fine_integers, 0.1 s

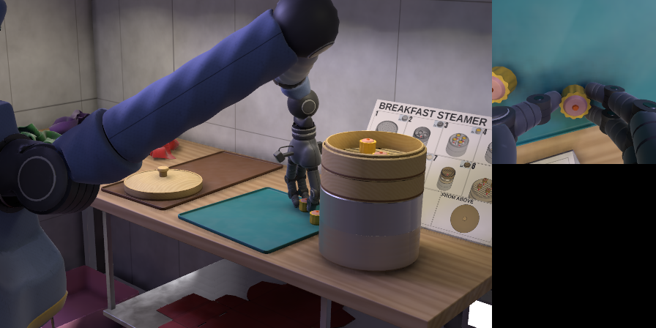R 640 -577 850, 11 -2 -99, 70 72 6, 28, tips 0 -27 177, 15 23 179, -15 24 179. Base. Camera -1017 -1061 1455, 89 35 -28, 37 -93 0
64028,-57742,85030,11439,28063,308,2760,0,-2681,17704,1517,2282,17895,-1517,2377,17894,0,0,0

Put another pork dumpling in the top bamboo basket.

64025,-57754,84992,11440,28064,307,1269,0,-2081,17504,1517,1782,17695,-1517,1877,17694,7,1,-2
